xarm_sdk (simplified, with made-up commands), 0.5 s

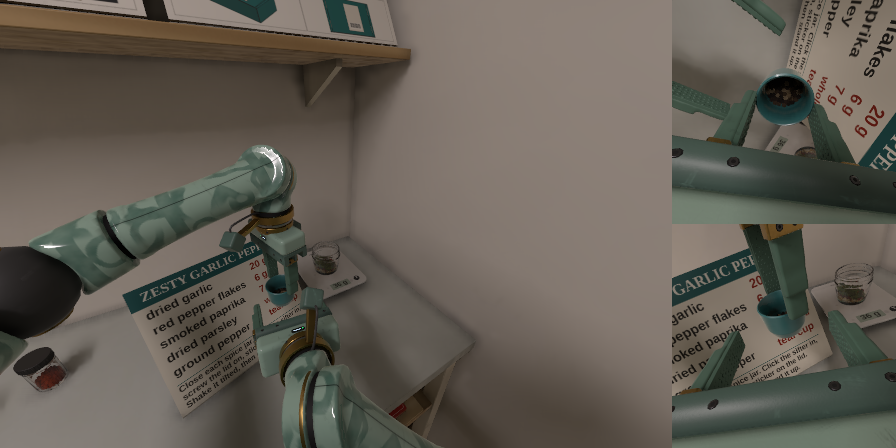R 494 41 172, 94 26 -23, 27 -96 0, 88. L 548 51 187, 1 0 -100, 78 62 1, 55. Base. Camera 170 -10 508, 87 -10 -48, -12 -99 0
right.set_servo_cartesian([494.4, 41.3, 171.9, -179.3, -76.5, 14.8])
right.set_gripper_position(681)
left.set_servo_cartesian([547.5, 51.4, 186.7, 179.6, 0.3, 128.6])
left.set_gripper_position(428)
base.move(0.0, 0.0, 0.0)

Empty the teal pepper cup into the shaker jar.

right.set_servo_cartesian([509.2, 44.3, 167.5, -179.2, -76.5, 14.7])
left.set_servo_cartesian([547.5, 51.3, 186.9, 179.6, 0.3, 128.6])
left.set_gripper_position(361)
